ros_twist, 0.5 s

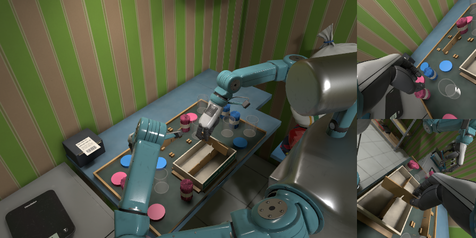R 469 -36 125, 11 0 -99, 1 100 0, 0, tips 15 39 124, 22 51 126, 4 54 125. L 528 219 174, -1 0 -100, -98 18 1, 18, tips 15 -30 125, 21 -63 126, 4 -64 125. Base. Camera 35 558 824, 53 -55 -64, -73 -68 -2

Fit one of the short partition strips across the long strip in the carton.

right_twist: {linear: {x: -0.001, y: 0.000, z: -0.012}, angular: {x: 0.00, y: 0.00, z: 0.00}}
right_gripper: {position: 0.000}
right_thumb: {thumb_x: 0.000, thumb_y: 0.000, thumb_z: 0.000}
right_index: {index_x: 0.000, index_y: 0.000, index_z: 0.000}
right_middle: {middle_x: 0.000, middle_y: 0.000, middle_z: 0.000}
left_twist: {linear: {x: 0.000, y: 0.000, z: 0.000}, angular: {x: 0.00, y: 0.00, z: 0.00}}
left_gripper: {position: 0.018}
left_thumb: {thumb_x: 0.000, thumb_y: 0.000, thumb_z: 0.000}
left_index: {index_x: 0.000, index_y: 0.000, index_z: 0.000}
left_middle: {middle_x: 0.000, middle_y: 0.000, middle_z: 0.000}
cmd_vel: {linear: {x: 0.000, y: 0.000}, angular: {z: 0.000}}
